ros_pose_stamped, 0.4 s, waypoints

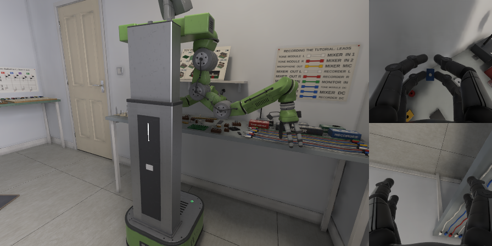R 63 -649 841, -1 -20 -98, 98 21 -5, 126, tips 18 -74 147, 18 74 147, -18 74 147, -18 -74 147. L 616 -238 901, 72 -46 -53, -54 -84 0, 10, tips 18 13 146, 18 -13 146, -18 -14 147, -18 14 147. Base. Camera -852 -524 1107, 88 41 -24, 43 -90 2
right_pose: {position: {x: 0.0632, y: -0.6490, z: 0.8410}, orientation: {x: 0.623, y: 0.775, z: -0.082, w: 0.062}}
right_gripper: {position: 0.1261}
right_thumb: {thumb_x: 0.0184, thumb_y: -0.0738, thumb_z: 0.1467}
right_index: {index_x: 0.0184, index_y: 0.0737, index_z: 0.1467}
right_middle: {middle_x: -0.0184, middle_y: 0.0737, middle_z: 0.1467}
right_ring: {ring_x: -0.0184, ring_y: -0.0737, ring_z: 0.1467}
left_pose: {position: {x: 0.6155, y: -0.2384, z: 0.9013}, orientation: {x: 0.838, y: -0.246, z: 0.467, w: 0.136}}
left_gripper: {position: 0.0095}
left_thumb: {thumb_x: 0.0184, thumb_y: 0.0128, thumb_z: 0.1464}
left_index: {index_x: 0.0184, index_y: -0.0127, index_z: 0.1463}
left_middle: {middle_x: -0.0184, middle_y: -0.0142, middle_z: 0.1470}
left_ring: {ring_x: -0.0184, ring_y: 0.0142, ring_z: 0.1470}
base: {forward: 0.0000, left: 0.0000, turn_left: 0.000}

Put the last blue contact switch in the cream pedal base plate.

right_pose: {position: {x: 0.0634, y: -0.6490, z: 0.8409}, orientation: {x: 0.623, y: 0.775, z: -0.082, w: 0.062}}
right_index: {index_x: 0.0184, index_y: 0.0736, index_z: 0.1467}
right_middle: {middle_x: -0.0184, middle_y: 0.0736, middle_z: 0.1467}
right_ring: {ring_x: -0.0184, ring_y: -0.0736, ring_z: 0.1467}
left_pose: {position: {x: 0.6150, y: -0.2377, z: 0.9244}, orientation: {x: 0.817, y: -0.239, z: 0.503, w: 0.147}}
left_gripper: {position: 0.0102}
left_thumb: {thumb_x: 0.0184, thumb_y: 0.0134, thumb_z: 0.1467}
left_index: {index_x: 0.0184, index_y: -0.0130, index_z: 0.1464}
left_middle: {middle_x: -0.0184, middle_y: -0.0077, middle_z: 0.1445}
left_ring: {ring_x: -0.0184, ring_y: 0.0078, ring_z: 0.1450}
base: {forward: -0.0001, left: 0.0002, turn_left: 0.000}
